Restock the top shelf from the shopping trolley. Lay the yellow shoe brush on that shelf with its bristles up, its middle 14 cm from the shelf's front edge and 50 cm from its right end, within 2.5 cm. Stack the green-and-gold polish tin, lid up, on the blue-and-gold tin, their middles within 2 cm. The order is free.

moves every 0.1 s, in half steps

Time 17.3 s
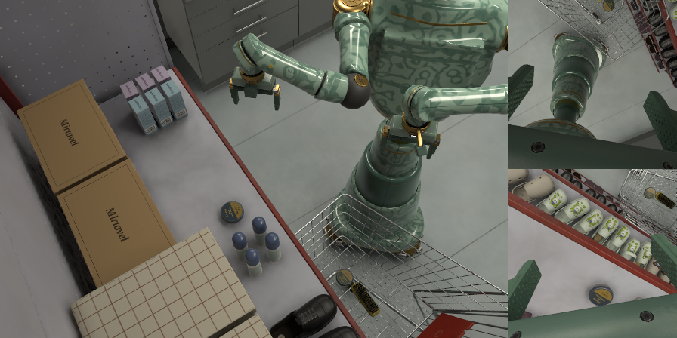C560 R475794468499600500597501476110e542767454 L576799423500600499403500524110e648746430

R502500501500500500494
R496500507513510509500 L511488508
R487500516531526526500 L531470519
R485498519542534536500 L547456527
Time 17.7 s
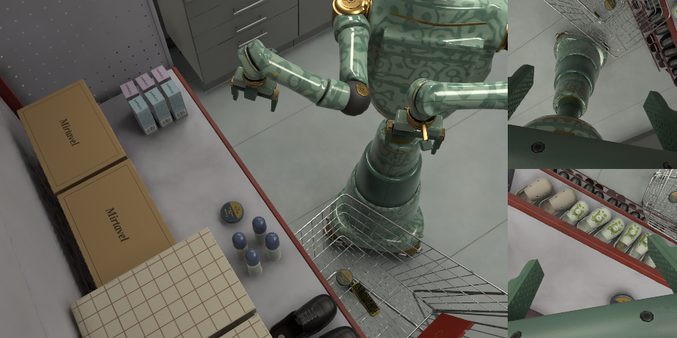C560 R473794470488598517592518465104e543774453 L580794426500600499403500524110e651744430

R490496518544534540500 L555448532
R494494515542532543500 L554448531
R497494510542528548500 L544454528
R502494505541524550500 L529470518
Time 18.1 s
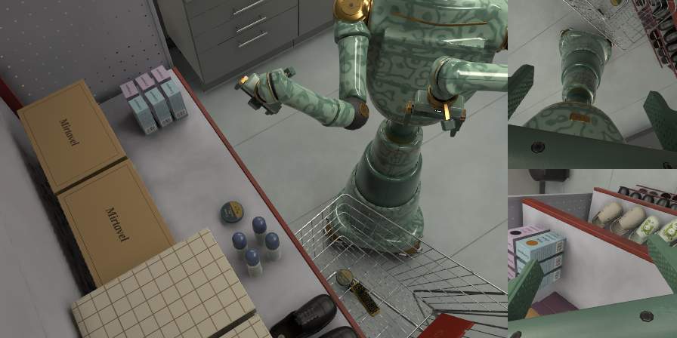C560 R473793472464578552569559458104e544796457 L591784432499600499403500524110e662738432

R508492502539522553500 L511488508
R514492499539520555500
R519492494537516554500
R523490494536514556500
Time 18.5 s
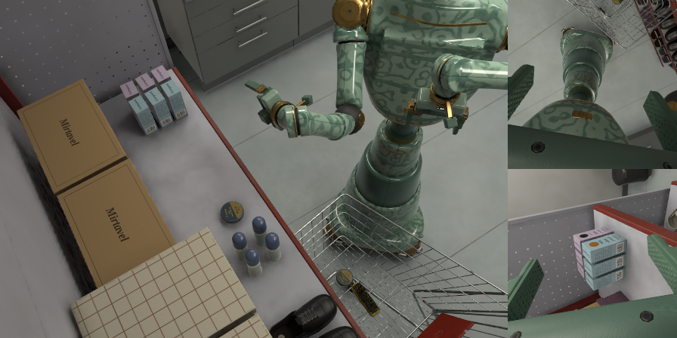C560 R476791471448540575531591474104e544816466 L591784432500600499403500524110e663737432

R530490496538510557500
R532488495538508557500
R538486493537508558500
R541486491537506558500
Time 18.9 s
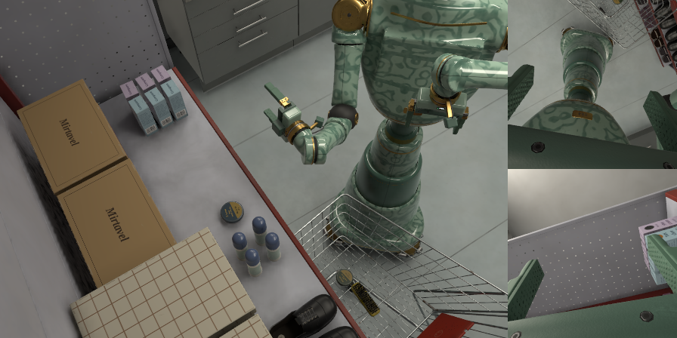C560 R485788469445492583486599501104e541830478 L592784432500600499403500524110e663737432

R544484490537506558500
R550484488535506557500
R552484487534506559500
R556484485534508559500
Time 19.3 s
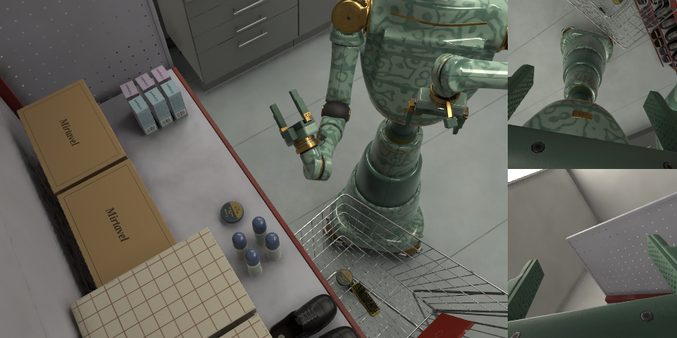C560 R496786466462447576445579527104e537837488 L592784432500600499403500524110e663737432

R560486482533510561500
R562490479530512562500
R564494478530512562500
R563500475528514563500
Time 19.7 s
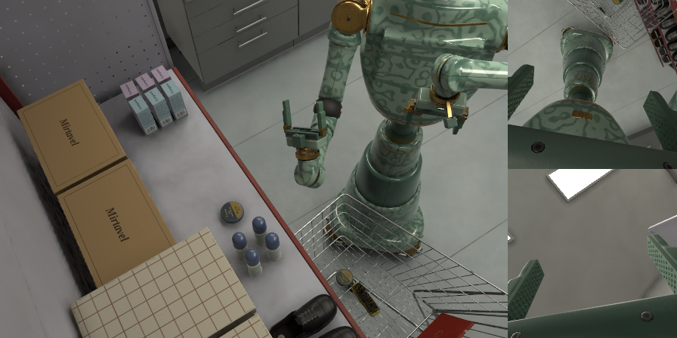C560 R510785461498421561419537546104e531840495 L591784432500600499403500524110e663737432

R562506474522516564500
R562512470519516565500
R561518467517518566500
R557526465514518567500
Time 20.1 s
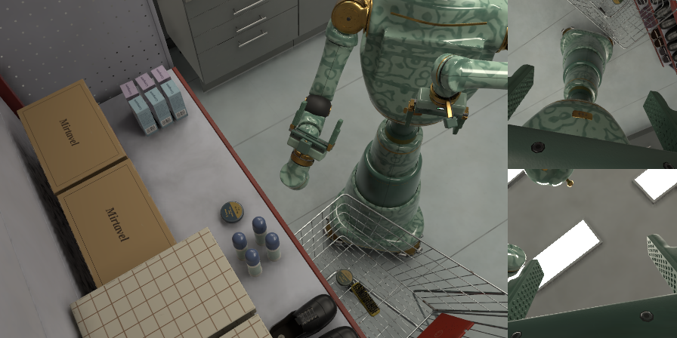C560 R522788454539422548417493556104e523838496 L591784432500600499403500524110e663737432

R552534462511518567500
R549542460509516568500e424458498
R544548460506516569500e415444497
R539558457503514570500e425438491
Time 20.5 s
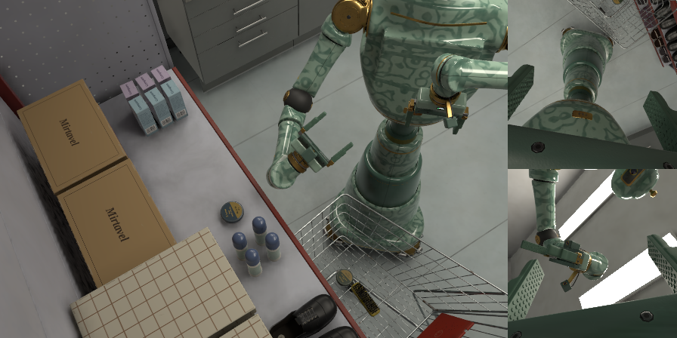C560 R534800445581453535442446561104e507830496 L591784432500600499403500524110e663737432

R533566456500512571500
R530570457500508571500
R527574458500504571500
R524582460500500571500
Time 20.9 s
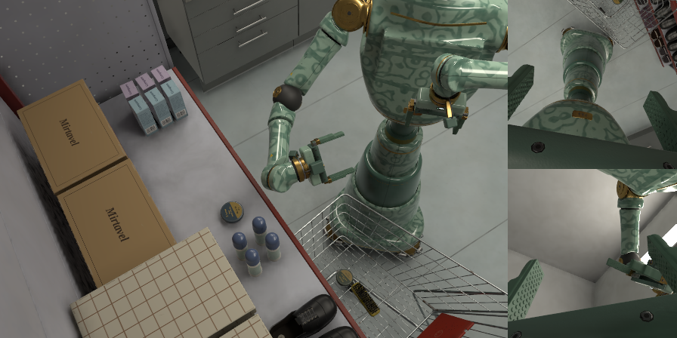C560 R540815437595495532476425562104e499818491 L591784432500600499403500524110e663737432

R522586464500496571500
R522588468501492569500
R521588470501490569500
R520588475499488570500
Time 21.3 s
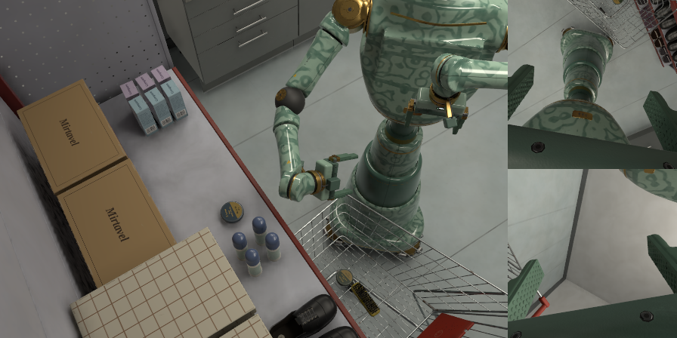C560 R545838429579548539518422560104e501810481 L591784432500600499403500524110e663737432

R520586479497486569500
R518582480495484568500
R515580481495482568500
R512576482493480567500
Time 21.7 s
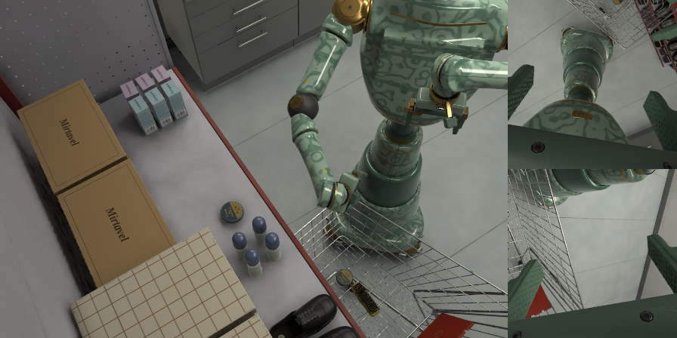C560 R548856425539580545546440566104e510805471 L591784432500600499403500524110e663737432

R510570481487480566500e554486463
R509564480481480565500e551480464
R508558477479478564500e559478466
R505552471474478561500e565480469
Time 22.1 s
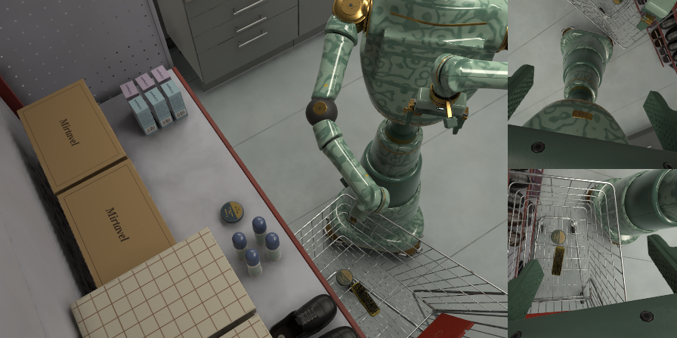C560 R549870419488593536555476580104e523801463 L591784432500600499403500524110e663737432

R503546465470478556500e564484473
R503528474475482541500e548488483
R501510489
L499498502
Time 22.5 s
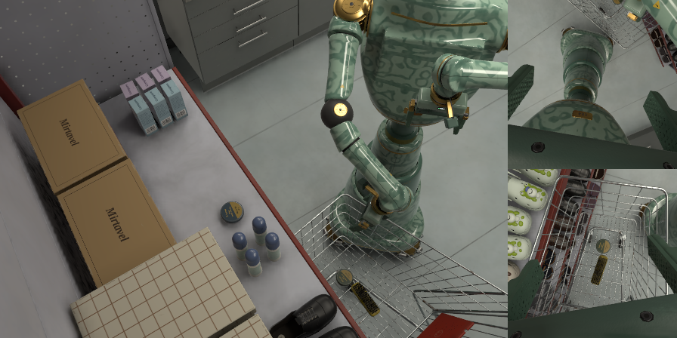C560 R550875415463591521549500587104e533798459 L592784432500600499403500524110e663737432

R498500504500500500500
R499500502
hold
hold
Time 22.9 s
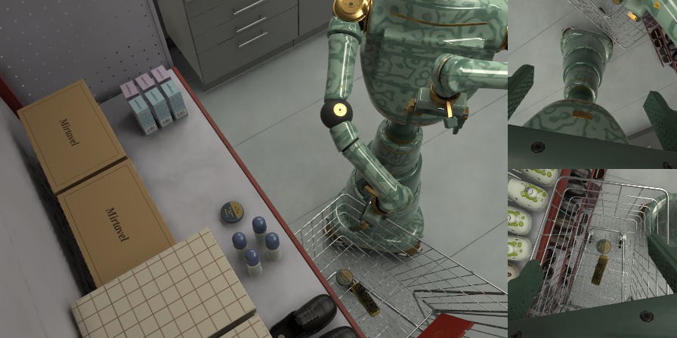C560 R550876415463591521549500587104e533799459 L592784432500600499403500524110e663737432

hold
hold
R500498504
L501498503
hold
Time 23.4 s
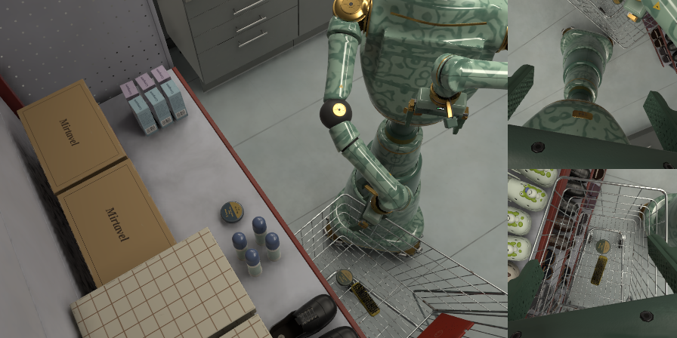C560 R550875415463591521549500587104e533798459 L592784432500600499403500524110e663737432

hold
hold
R500500500
R500504500 L499504502
R500510500e500508500 L499510502e499508502
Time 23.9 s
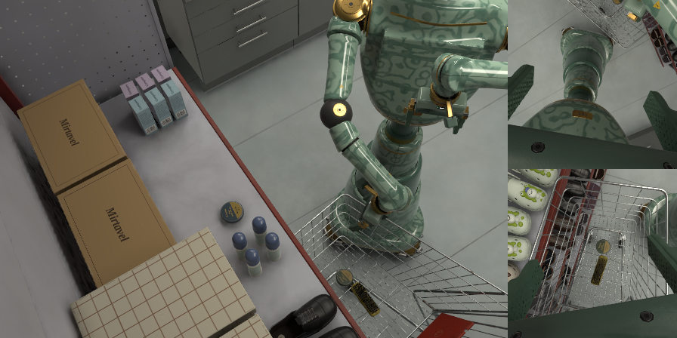C560 R550876415463591521549500587104e533799459 L592784432500600499403500524110e663737432

R502516501e498514499 L500516500e499514502
R501520503e496520498 L500520500e501518503
R499526502e496526498 L500528500e501524503
R500534500e498532499 L501534503e500532500
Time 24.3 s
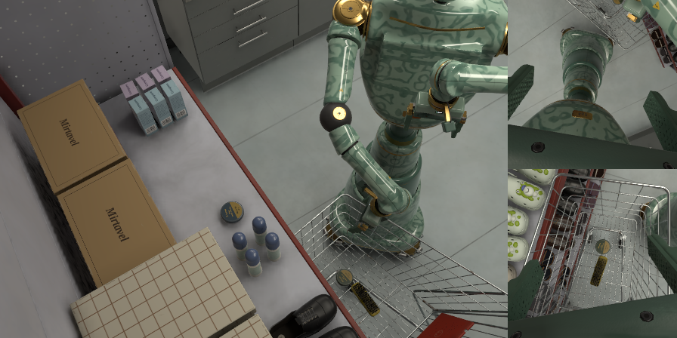C560 R550881415463591521549500587104e533803459 L591789432500600499403500524110e663741433

R500540500e501536498 L501540503e500536500
R500544500e501542498 L500546500e501540498
R500548500e503546499 L500550500e501542498
R500548500e501544498 L500546500e501542498
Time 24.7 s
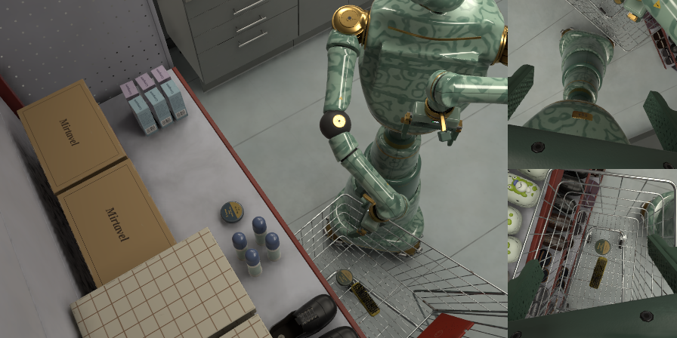C560 R550891415463591521549500587104e533813458 L591799432500600499403500524110e663750432

R500544500e497542496 L502542501e501542498
R501542503e495542497 L502542501e501542498
R499540502e495540497 L499540502e499540497
R500540500e497540496 L499540502e499538497
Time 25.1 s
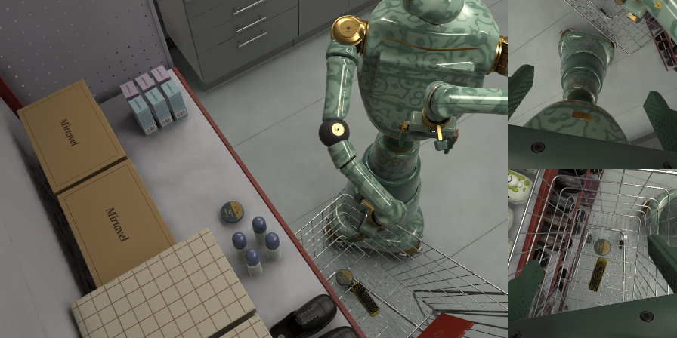C560 R550901415463591521549500587104e532822458 L592809432500600499403500524110e664759432

R500540500e497540496 L500540500e499540497
R502538501e496538495 L502538501e499540497
R501540503e496540495 L502540501e499540497
R499540502e495540497 L499540502e499540497
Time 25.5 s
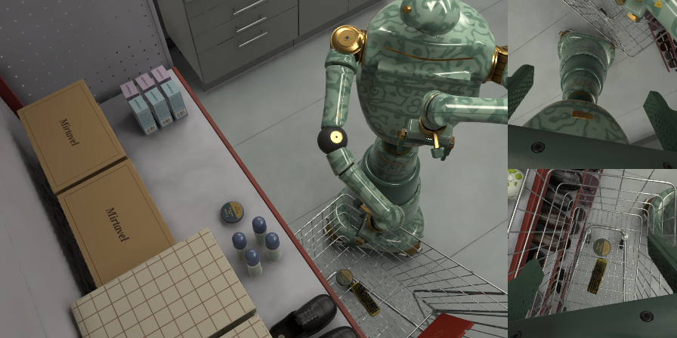C560 R550910415463591521549500587104e531831457 L592818432500600499403500524110e664768431

R500540500e496540495 L499540502e498540495
R500540500e496540495 L500540500e500540496
R500538500e494540494 L500538500e500538496
R500540500e496540495 L500540500e498540495
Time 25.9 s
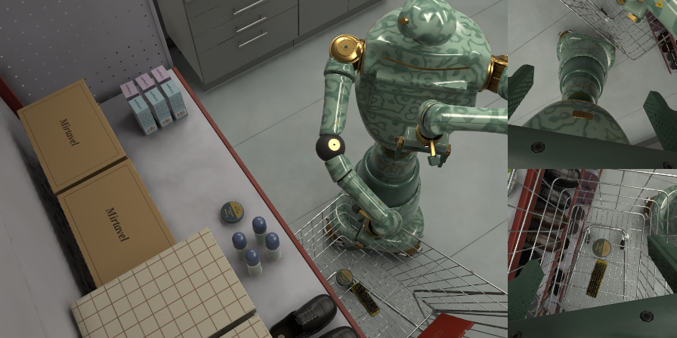C560 R550919415463591521549500587104e530840456 L591827432500600499403500524110e663777430

R500538500e494538494 L500538500e498538495
R499540502e494540494 L502540501e498540495
R501540503e494540494 L502540501e499540493
R502538501e494538494 L500538500e499538493
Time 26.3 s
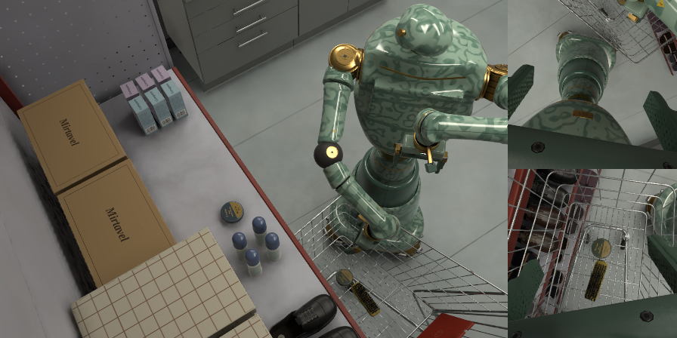C560 R550927415463591521549500587104e529849455 L592835432500600499403500524110e663786429

R500538500e495538493 L499538502e498538495
R500538500e492538493 L499538502e498538495
R499538502e490540493 L500536500e499540493
R499540502e492542493 L502540501e499542490
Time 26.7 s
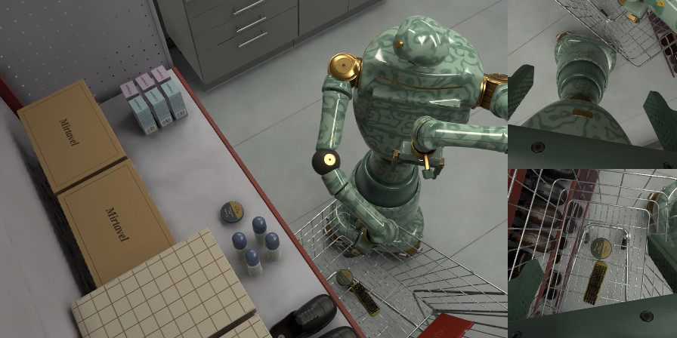C560 R550936415463591521549500587104e527857453 L591844432500600499403500524110e663794427

R500536500e493538492 L502538501e499538493
R500538500e493538492 L500538500e498538492
R501538503e491538491 L499538502e498538492
R500538500e491540491 L499538502e499540490
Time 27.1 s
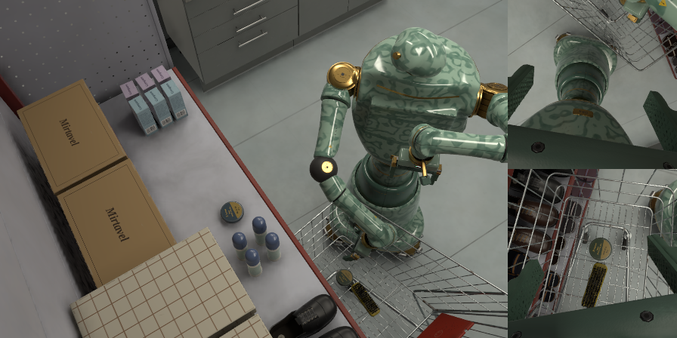C560 R550946415463591521549500587104e525866452 L591854432500600499403500524110e663803425

R499540502e491542491 L502540501501500498500e499542490
R499540502e491542491 L502540501e499542490
R500538500e491540491 L499538502e499540490
R500540500e492540489 L499540502e499540488
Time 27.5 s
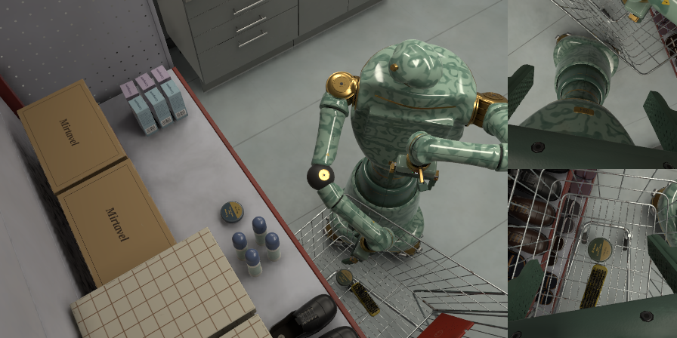C560 R550955415463591521549500587104e523875450 L591862432500600500403500524110e663812423

R501542503e492542489 L501542503e499542488
R502538501e490542490 L502538501e499540488
R500538500e490542490 L502540501e500542487
R500538500e491540488 L499538502e498540487
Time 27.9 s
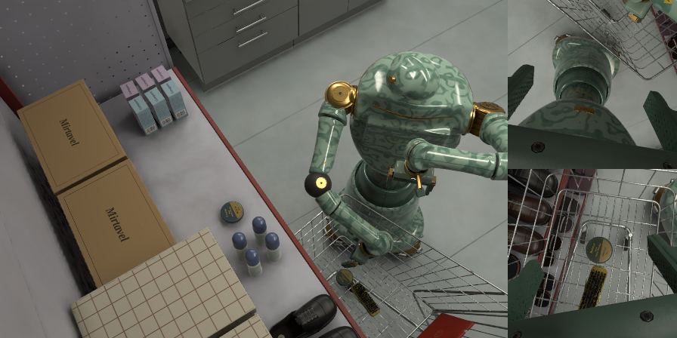C560 R550964415463591521549500587104e521884447 L592872432500600500403500524110e662821420

R499540502e491542488 L499540502e498542487
R499538502e491540488 L501538503e499540486
R500534500e489538487 L502534501e499538488
R500526500e487534486 L502526501e499534490
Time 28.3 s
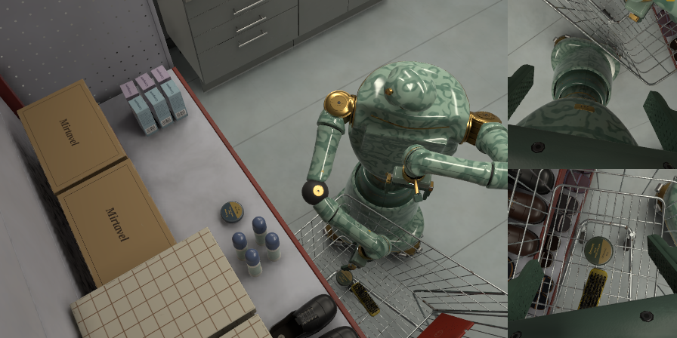C560 R550972415463591521549500587104e519893445 L592880432500600500403500524110e662830417

R499520502e490526490 L501520503e498528492
R500514500e495516493 L501514503e498516495
Re499510497 L500508504
hold
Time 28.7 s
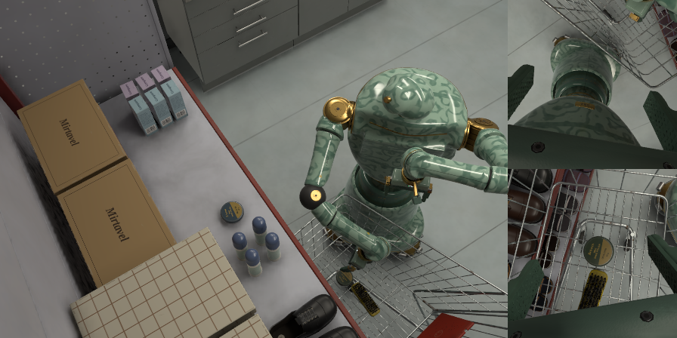C560 R550975415463591521549500587104e517897443 L592883432500600500403500524110e661834416

hold
hold
hold
R500510500e499508497 L500510500e502508496
R499526502e496522491 L501524498e500524491
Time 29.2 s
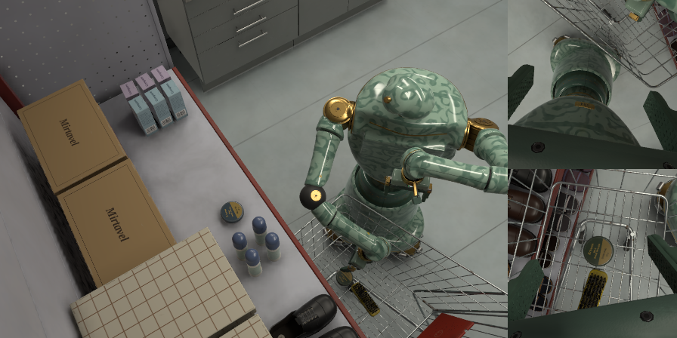C560 R550976415463591521549500587104e517897443 L592884432500600500403500524110e661834416

R499540502e491536486 L499538497e499538486
R500540500e490542485 L499540497e497540485
R500530500e491536488 L501532503e498534487
R502514501e493518492 L502516505
